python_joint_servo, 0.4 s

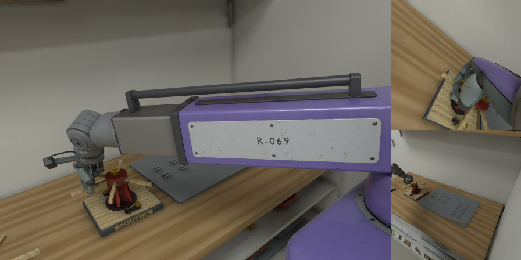R joints -31 85 107 -23 -57 42, 660 308 92, -3 0 -100, 100 -7 -3, 0, tips 17 38 103, 19 57 103, 7 32 71, -8 28 65, -17 31 57. Torso joints 698. Base. Camera -27 439 498, 76 -54 -37, -60 -79 -7
arm.servo_j([-0.535, 1.482, 0.107, -0.404, -0.990, 0.741])
arm.gripper.move(0.000)
arm.move_thumb(0.017, 0.038, 0.103)
arm.move_index(0.019, 0.057, 0.103)
arm.move_middle(0.007, 0.032, 0.071)
arm.move_ring(-0.008, 0.028, 0.065)
arm.move_little(-0.017, 0.031, 0.057)
torso.move(0.698)
base.move(0.000, 0.000, 0.000)

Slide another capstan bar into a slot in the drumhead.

arm.servo_j([-0.529, 1.480, 0.106, -0.406, -0.990, 0.744])
arm.move_thumb(0.018, 0.041, 0.101)
arm.move_index(0.020, 0.053, 0.101)
arm.move_middle(0.007, 0.032, 0.070)
arm.move_ring(-0.008, 0.029, 0.063)
